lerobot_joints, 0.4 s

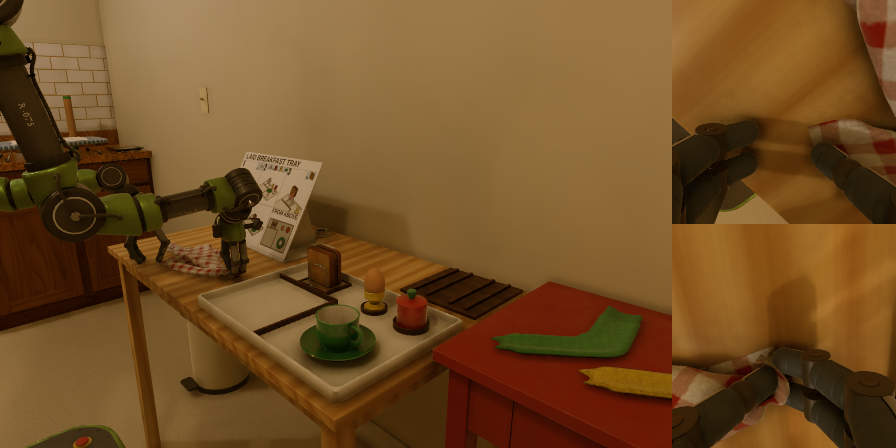R joints 7 6 90 40 -98 90, 498 -198 779, 0 0 -100, -2 -100 0, 0, tips 0 -11 144, 12 1 146, -12 1 145. L joints -19 -17 112 20 -60 148, 388 79 777, 0 -1 -100, 69 -72 1, 34, tips 0 26 146, 12 -25 146, -12 -24 146. Torso joints 633. Base. Camera -33 -1179 1201, 64 72 -27, 74 -67 -2
{"right_j1.pos": 6.5, "right_j2.pos": 5.6, "right_j3.pos": 90.3, "right_j4.pos": 40.1, "right_j5.pos": -98.1, "right_j6.pos": 89.6, "right_grip.pos": 0, "right_thumb_x.pos": 0.0, "right_thumb_y.pos": -10.9, "right_thumb_z.pos": 143.7, "right_index_x.pos": 11.5, "right_index_y.pos": 1.4, "right_index_z.pos": 145.5, "right_middle_x.pos": -11.5, "right_middle_y.pos": 1.1, "right_middle_z.pos": 145.4, "left_j1.pos": -19.0, "left_j2.pos": -16.8, "left_j3.pos": 112.2, "left_j4.pos": 20.2, "left_j5.pos": -59.8, "left_j6.pos": 148.4, "left_grip.pos": 27, "left_thumb_x.pos": 0.0, "left_thumb_y.pos": 26.2, "left_thumb_z.pos": 145.6, "left_index_x.pos": 11.5, "left_index_y.pos": -24.6, "left_index_z.pos": 146.1, "left_middle_x.pos": -11.5, "left_middle_y.pos": -24.3, "left_middle_z.pos": 146.5, "t1.pos": 633.0, "forward.pos": 0.0, "left.pos": 0.0, "turn_left.pos": 0.0}

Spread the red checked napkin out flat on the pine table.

{"right_j1.pos": 6.5, "right_j2.pos": 5.6, "right_j3.pos": 90.3, "right_j4.pos": 40.1, "right_j5.pos": -98.1, "right_j6.pos": 89.6, "right_grip.pos": 0, "right_thumb_x.pos": 0.0, "right_thumb_y.pos": 1.3, "right_thumb_z.pos": 138.7, "right_index_x.pos": 11.5, "right_index_y.pos": -8.5, "right_index_z.pos": 140.5, "right_middle_x.pos": -11.5, "right_middle_y.pos": -8.2, "right_middle_z.pos": 140.9, "left_j1.pos": -18.2, "left_j2.pos": -15.8, "left_j3.pos": 112.8, "left_j4.pos": 24.1, "left_j5.pos": -64.1, "left_j6.pos": 141.3, "left_grip.pos": 14, "left_thumb_x.pos": 0.0, "left_thumb_y.pos": 15.7, "left_thumb_z.pos": 143.0, "left_index_x.pos": 11.5, "left_index_y.pos": -17.4, "left_index_z.pos": 145.1, "left_middle_x.pos": -11.5, "left_middle_y.pos": -17.0, "left_middle_z.pos": 145.2, "t1.pos": 632.8, "forward.pos": 0.0, "left.pos": -0.2, "turn_left.pos": 0.0}
